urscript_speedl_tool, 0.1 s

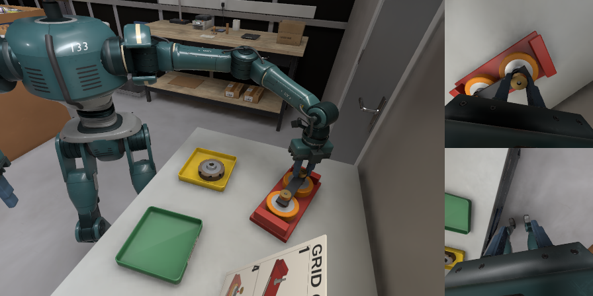R -436 377 283, -1 100 0, -97 -1 -25, 51. L 274 492 519, 0 100 1, 99 -1 13, 31. Base. Camera 583, 3 61 79, 100 -4 0

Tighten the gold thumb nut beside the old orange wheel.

speedl(in_tool([0.000, 0.000, 0.000, 0.00, 0.00, 0.00]), a=5) # right
rq_move(138) # right
speedl(in_tool([0.000, 0.000, 0.000, 0.00, 0.00, 0.00]), a=5) # left
rq_move(254) # left
set_base([0.000, 0.000, 0.00])
